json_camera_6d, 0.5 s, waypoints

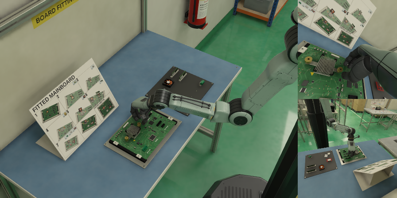R -41 101 1758, -1 70 72, -66 -54 52, 23, tips 20 35 149, 30 76 150, 8 77 150, -13 48 79. Camera 1387, 1 -69 -72
{"arm": {"position": [-0.041, 0.101, 1.758], "rotation": [-0.750, 0.470, -0.465, -0.661, -0.541, 0.520], "gripper": 0.023, "thumb": [0.020, 0.035, 0.149], "index": [0.030, 0.076, 0.150], "middle": [0.008, 0.077, 0.150], "ring": [-0.013, 0.048, 0.079]}}

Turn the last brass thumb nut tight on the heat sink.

{"arm": {"position": [-0.051, 0.123, 1.738], "rotation": [-0.750, 0.472, -0.463, -0.661, -0.542, 0.519], "gripper": 0.024, "thumb": [0.022, 0.035, 0.149], "index": [0.031, 0.077, 0.150], "middle": [0.008, 0.078, 0.149], "ring": [-0.013, 0.048, 0.079]}}
